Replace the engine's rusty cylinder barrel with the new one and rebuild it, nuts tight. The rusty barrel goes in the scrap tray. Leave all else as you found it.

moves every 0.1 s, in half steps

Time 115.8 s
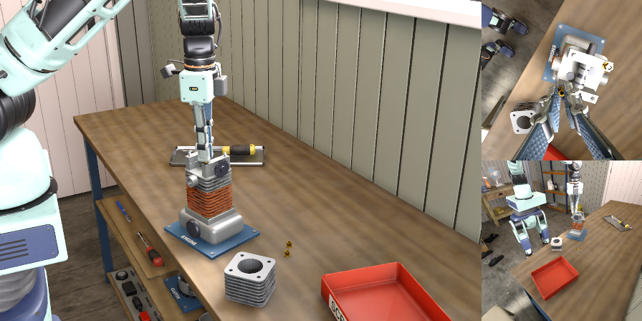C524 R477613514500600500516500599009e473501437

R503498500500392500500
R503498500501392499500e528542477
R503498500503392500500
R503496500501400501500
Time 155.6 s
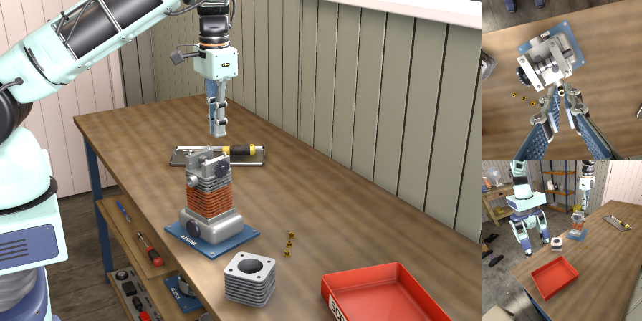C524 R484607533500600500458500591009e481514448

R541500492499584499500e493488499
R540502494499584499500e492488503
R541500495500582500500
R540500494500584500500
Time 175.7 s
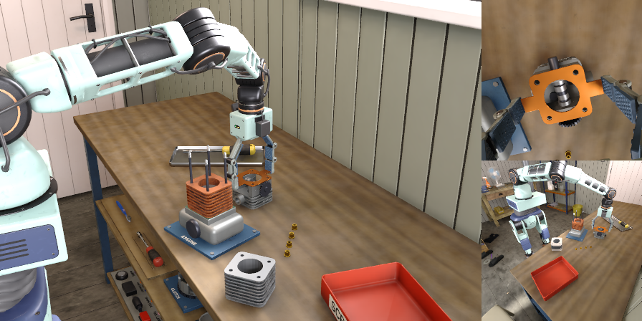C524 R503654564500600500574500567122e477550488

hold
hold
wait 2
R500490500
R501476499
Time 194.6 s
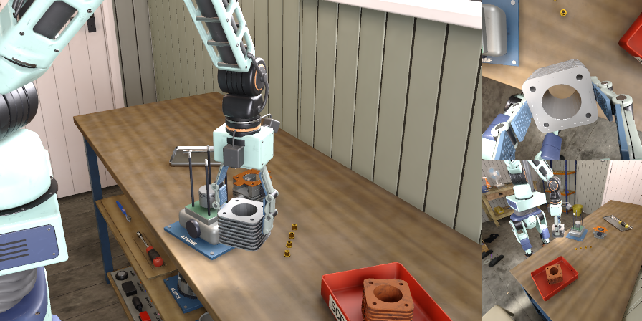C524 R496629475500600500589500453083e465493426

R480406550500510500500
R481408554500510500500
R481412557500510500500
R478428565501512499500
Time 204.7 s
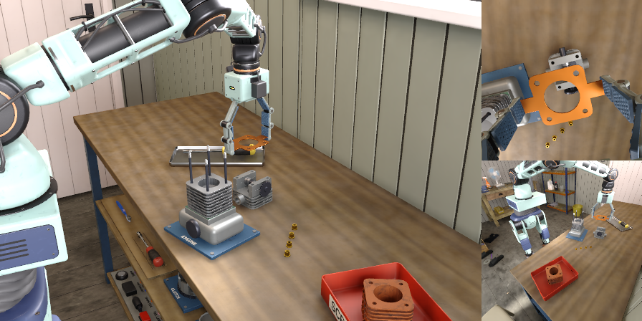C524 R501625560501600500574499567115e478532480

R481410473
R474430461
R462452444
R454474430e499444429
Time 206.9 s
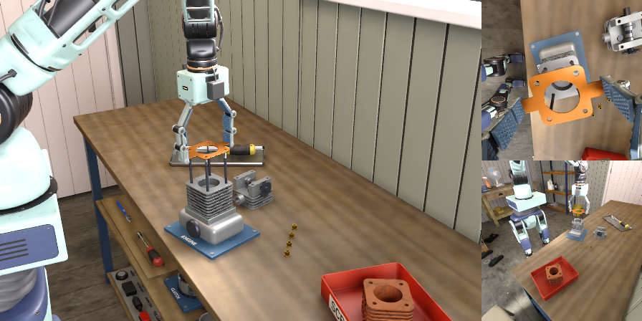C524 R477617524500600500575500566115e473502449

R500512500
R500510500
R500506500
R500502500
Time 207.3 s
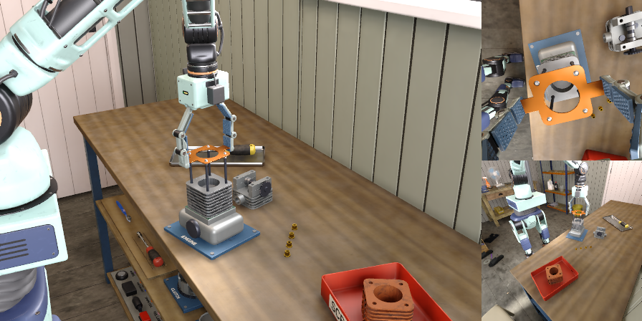C524 R477620524500600500575500567115e474503450

hold
hold
R500508500
R500518500
R500536500e514522505
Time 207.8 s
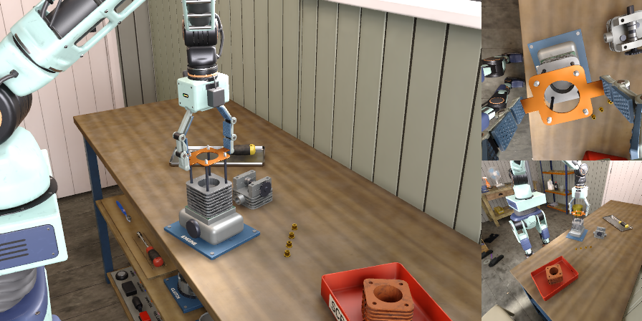C524 R477622524500600500575500567115e474504451

R500548500
R500558500
R499552499500500500500
R499542499
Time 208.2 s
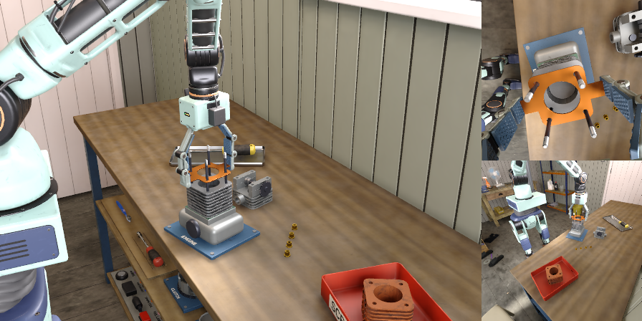C524 R477633524500600500575500567115e478510454

R500530500
R500518500
R500510500500500500513
hold
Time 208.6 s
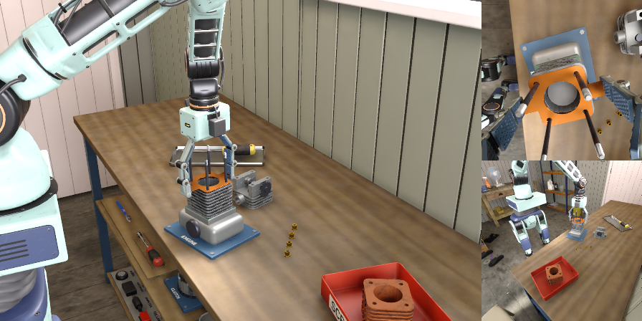C524 R477637524500600500575500567115e479513456

hold
hold
hold
hold
hold
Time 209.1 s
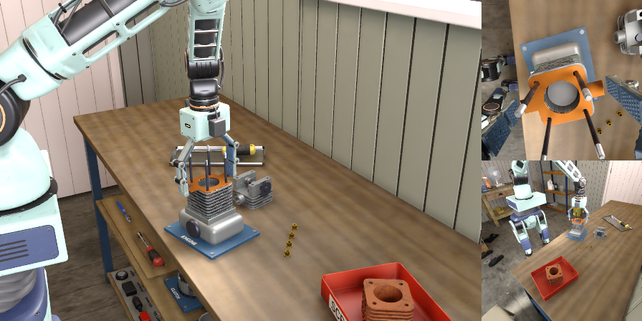C524 R477637524500600500575500567128e479513456

R500490500
R500476500
R501454499
R500434500e485468475
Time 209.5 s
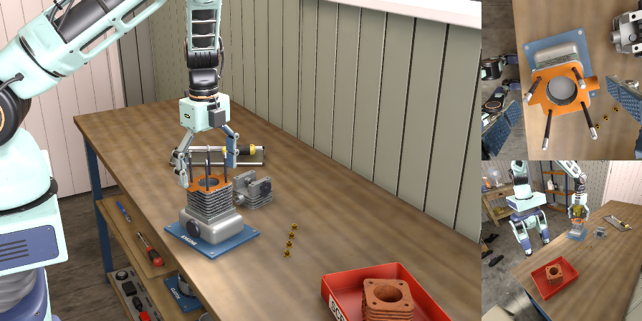C524 R477630524500600500575500567128e477510454

R501418501e481464471
R503412506e477464475
R512420520e483476489
R523438536
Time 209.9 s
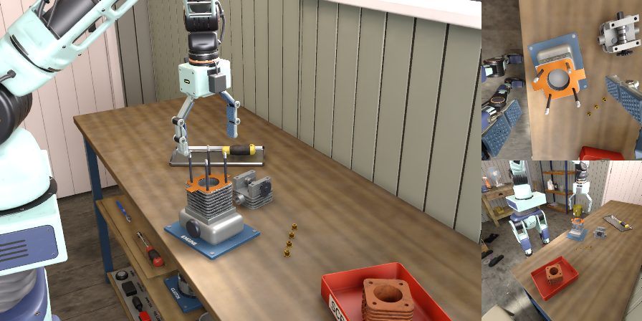C524 R479612527500600500575500566128e473502449

R538466556
R548484574
R554496583
R556500585
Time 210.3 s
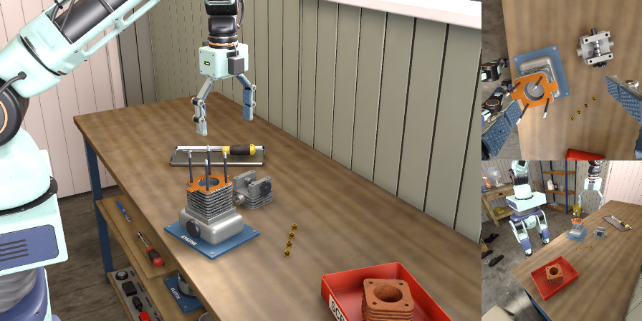C524 R489609543499600499575501567128e475509459

R555508581
R551516577e508562569
R543536564
R533556549
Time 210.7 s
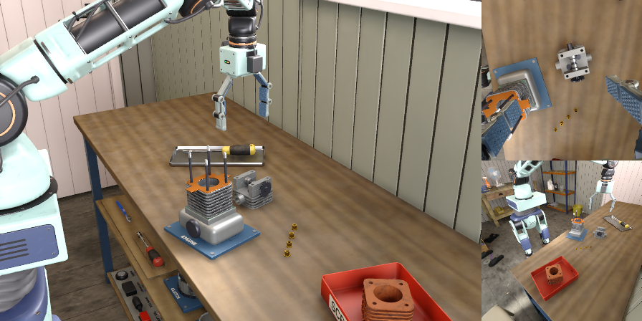C524 R499614558499600499575501567128e477522475

R523578534
R514594522
R512602514
R510600513e507564521
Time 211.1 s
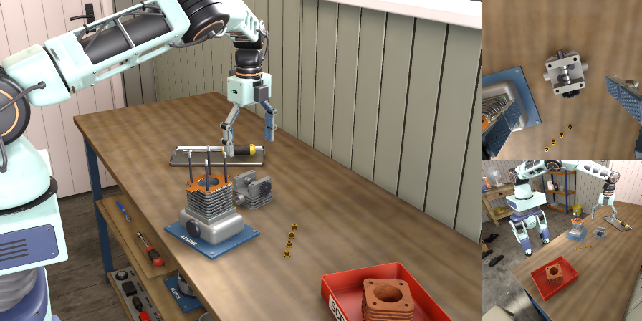C524 R502634563499600499575501567128e478535483

R507586510
R504572507
R503548503
R500528503
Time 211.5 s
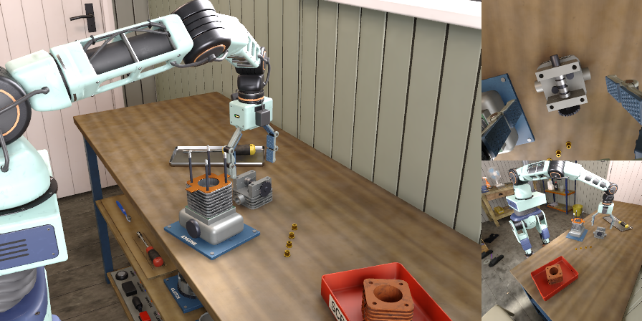C524 R503647564500600500575500567128e478546486

R501512501
R500504500
hold
hold
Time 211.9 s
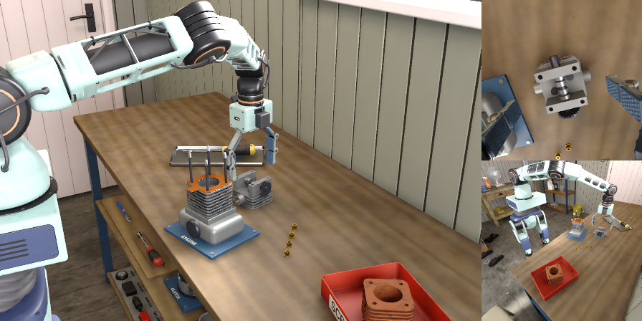C524 R503648564500600500575500567128e478547486

R500508500500500500496
R500518500500500500494
R500534500
R500546500
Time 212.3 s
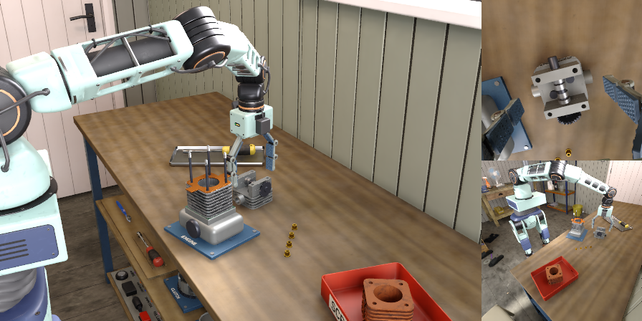C524 R503654564500600500575500567122e478549487

R499554499
R500552500
R500546500
R500534500
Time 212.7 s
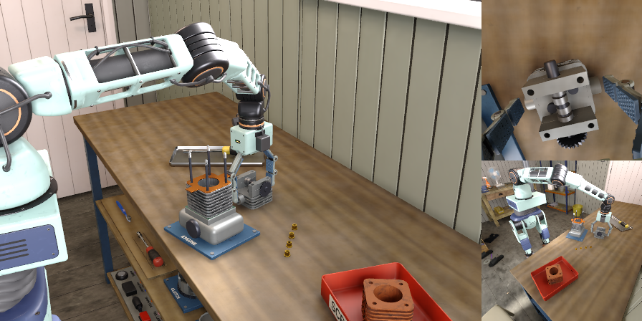C524 R503664564500600500575500567122e477556489

R500520500
R500510500
R500504500
R500502500
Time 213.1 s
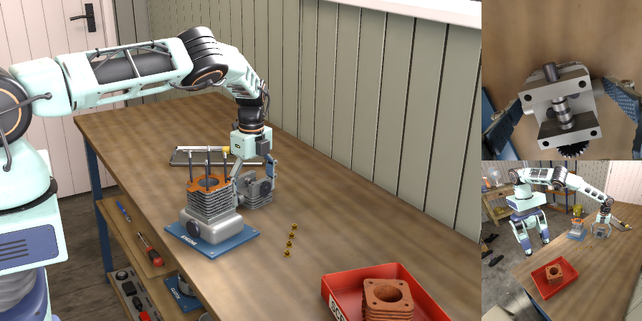C524 R503666564500600500574500567122e477558490

R500500500500500500476
hold
hold
hold
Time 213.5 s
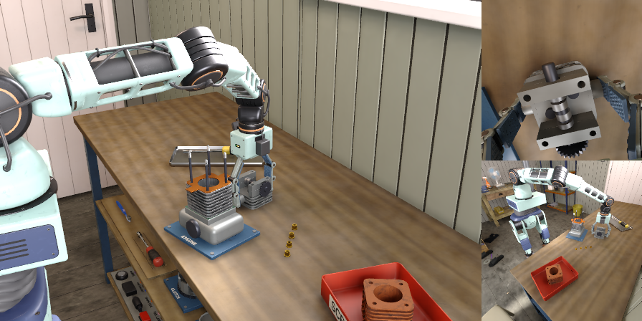C524 R503666564500600500574500567108e476558490

hold
hold
hold
R499494499
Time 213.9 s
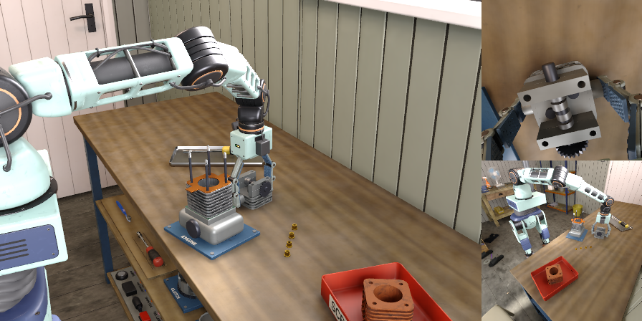C524 R503666564500600500574500567107e477558490

R499484499e506496494
R499460499
R499434499
R499406496
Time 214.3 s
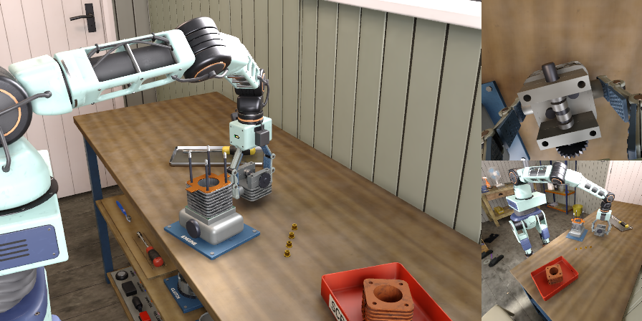C524 R503658563500600500574500567107e478553488

R496394490
R493388487
R491388489e502434472
R491386489
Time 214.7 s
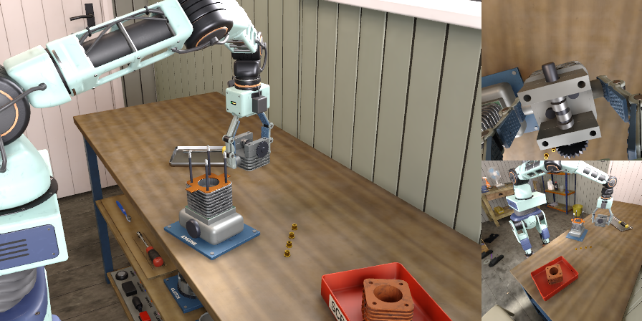C524 R501635561500600500575500567107e479538482

R491388486
R487392482
R483404475
R472426459
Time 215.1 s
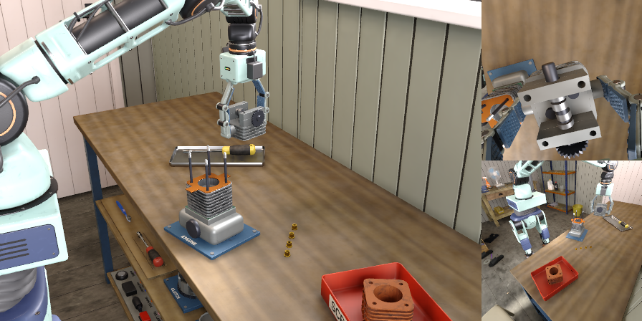C524 R498614556501600500575499567107e477523475

R462450441
R451472424e497444428
R444486415
R442494410
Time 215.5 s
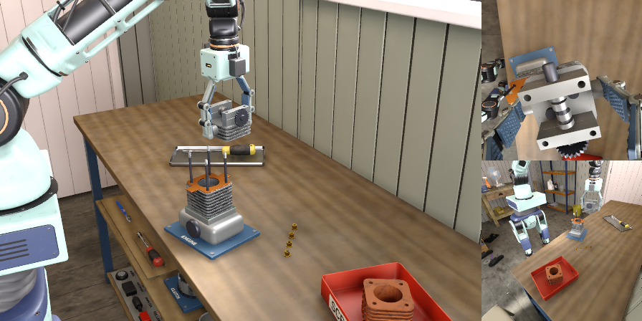C524 R487610540501600501575499567107e476510460

R444496415
R451500427
R462504444
R478506468
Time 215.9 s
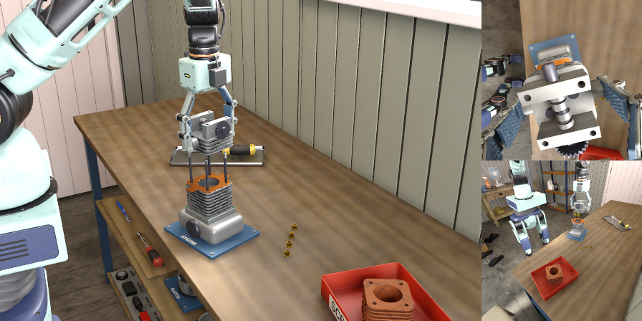C524 R478611525500600500575500567107e471500448

R490504485
R496500496
hold
hold
hold
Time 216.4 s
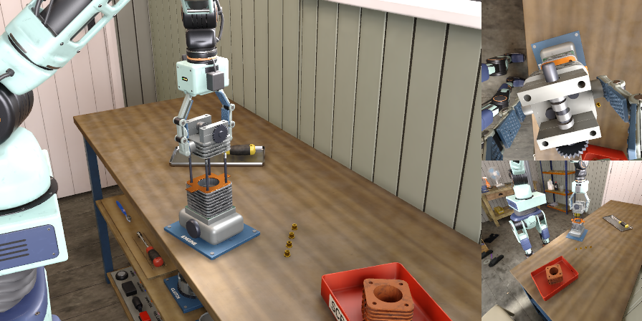C524 R477612524500600500575500567107e471500447

R501498499
R500500497e506506497
R499506499
R499512499
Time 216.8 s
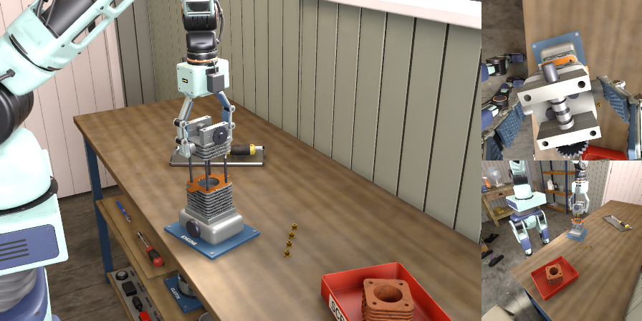C524 R477613524500600500575500567107e472501447

R500520500
R500526500
R500534500
R499536499
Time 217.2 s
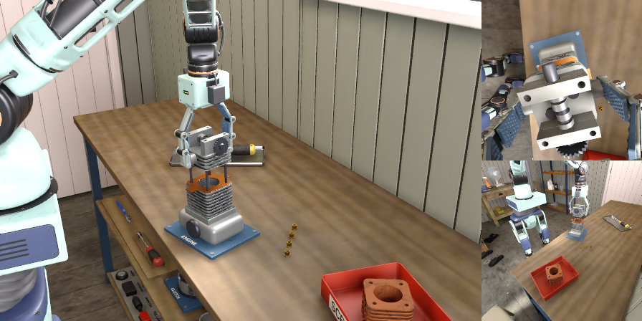C524 R477620524500600500575500567107e474504450

R499532499
R500526500
R500522500
R499520499
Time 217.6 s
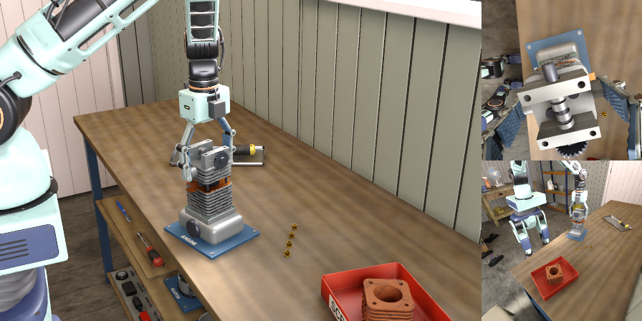C524 R477628524500600500575500567107e476508452

R499516499
R499516499
R500510500
R501504499
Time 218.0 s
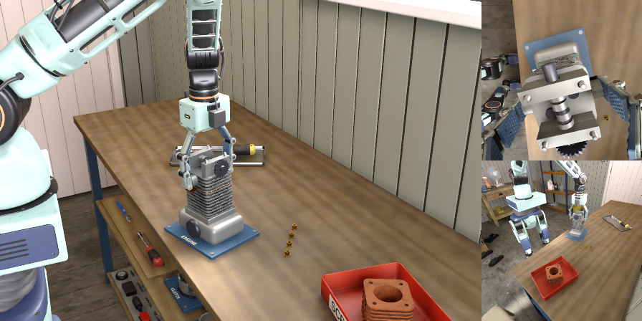C524 R477633524500600500575500567107e477510454

hold
R499498499
hold
hold
R499504499500500500516
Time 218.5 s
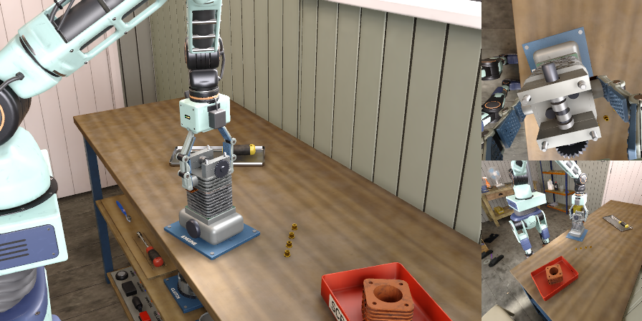C524 R477633524500600500575500567108e477510454

Re506506497
R500502500
hold
hold
hold
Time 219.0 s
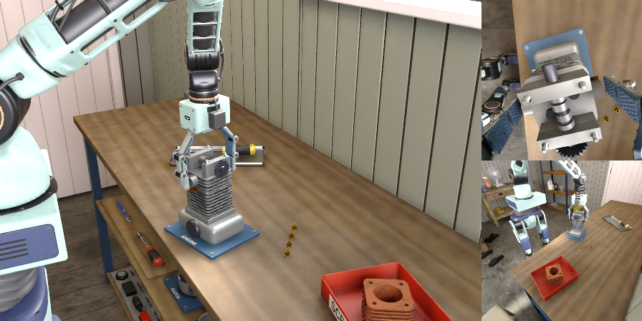C524 R477633524500600500575500567124e478510454

R500494500
R500482500
R500462500
R500440500
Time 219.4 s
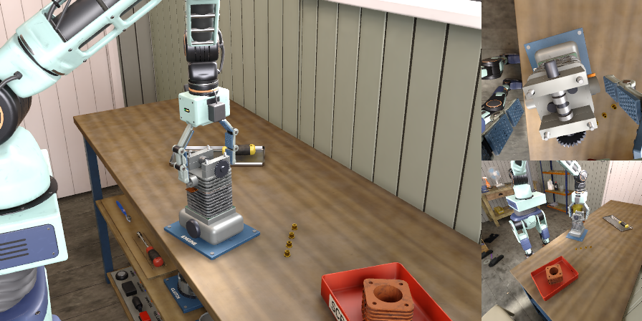C524 R477627524500600500575500567124e477508452

R504424496500504500496
R511416494500512500500
R525426485499526501483e478468468
R543446475499544501500e484476468
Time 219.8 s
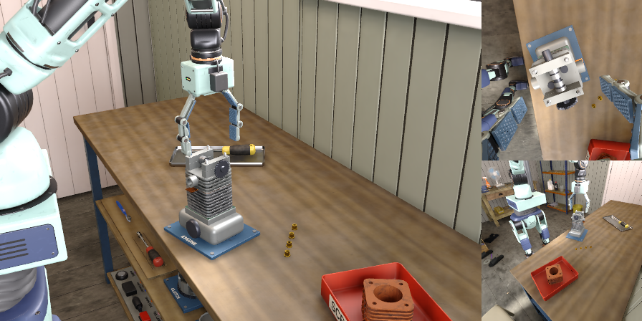C524 R481610521500600500584500555109e471499446

R560472464499562501472e485482472
R573490456500578500500e488488478
R580502452500584500468e495494482
R580510452500584500500e501500487
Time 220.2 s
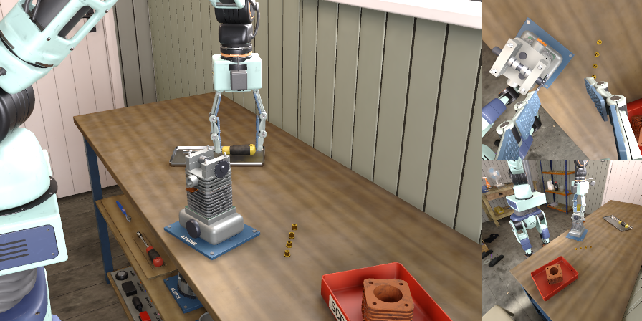C524 R497609512500600500600500500068e469497441

R573524456500578500479
R560544464500568500500
R549568472499558499481
R539588480499550499500
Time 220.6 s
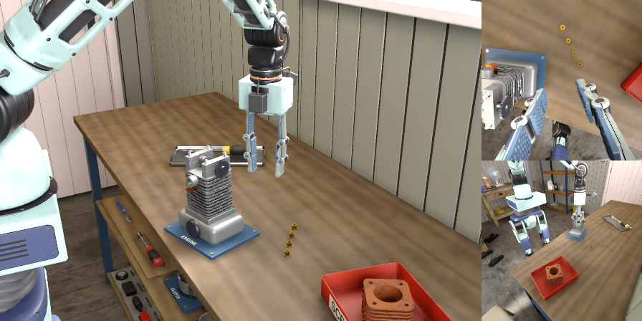C524 R510620505500600500588500452043e472500441

R532596481500544500486
R531600480500544500500e537552516
R531602480499542499487e537556519
R529600484500540497500e531556522
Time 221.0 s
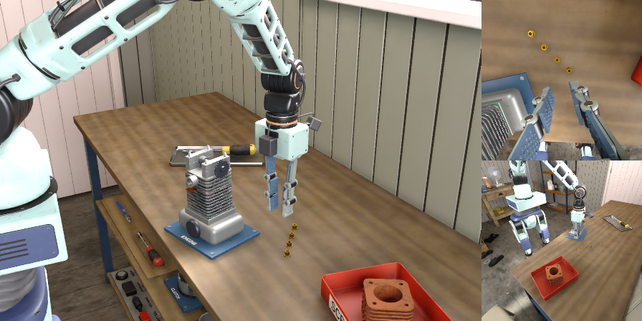C524 R517642500499600499567500426024e480512446

R524592487500534497493
R518580490501526499500
R511560494501516499500
R504538496
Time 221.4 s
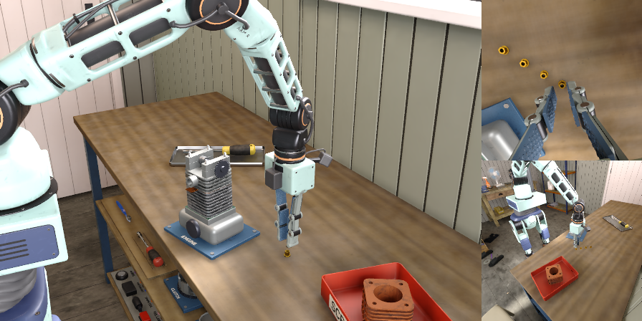C524 R520658498499600500554500416021e486523450

R501520499
hold
hold
hold
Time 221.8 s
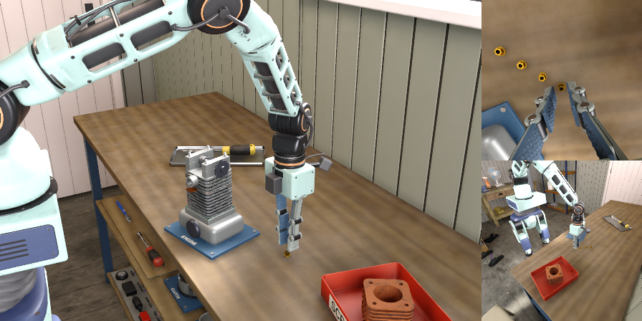C524 R520660498500600500554500416021e486525451

hold
R500506500
R500512500
R499520501
R499522501500502500500
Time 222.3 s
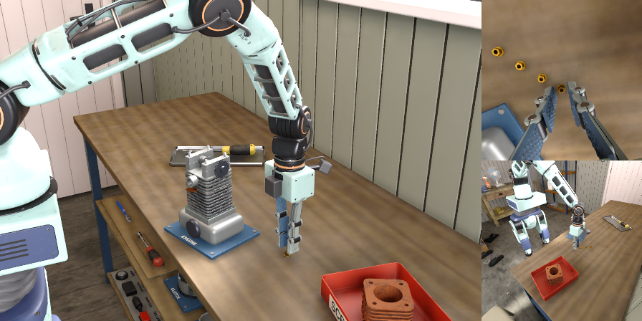C524 R520662498500600500554500416021e487526451

R500520500
R501512499500500500479
hold
hold
